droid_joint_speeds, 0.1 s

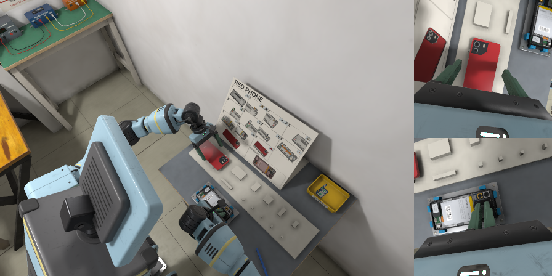R joints 118 38 -87 133 -126 95 92, 474 -128 36, 52 -1 -85, -1 -100 1, 7. L joints 109 26 -63 72 -87 85 -48, 632 102 52, 0 -50 -87, -100 0 0, 92. Torso joints 295. Base. Camera 320 -391 1025, 29 48 -83, 75 -65 -11

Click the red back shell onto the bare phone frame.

[0.05, -0.02, 0.05, 0.02, 0.08, 0.06, 0.01, 0.86, -0.08, 0.04, -0.01, 0.03, -0.03, -0.07, -0.05, 0.17, 0.001, 0.000, 0.000, 0.00]
